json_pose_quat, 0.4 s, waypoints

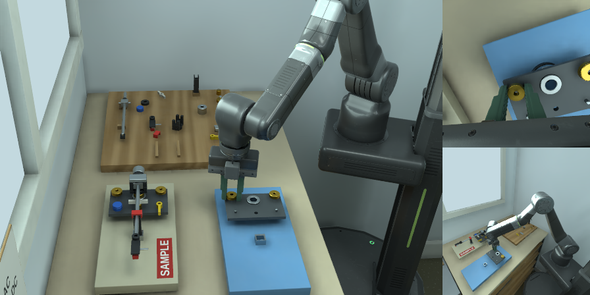R 356 492 69, 0 -1 -100, -99 -12 0, 24. Base. Camera 162 1512 888, 18 -81 -55, -97 -24 4
{"arm": {"position": [0.356, 0.492, 0.069], "rotation": [0.003, 0.749, -0.663, 0.003], "gripper": 0.024}, "base": [0.000, 0.000, 0.000]}

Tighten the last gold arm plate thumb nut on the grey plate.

{"arm": {"position": [0.356, 0.492, 0.070], "rotation": [0.004, 0.639, -0.769, 0.003], "gripper": 0.000}}
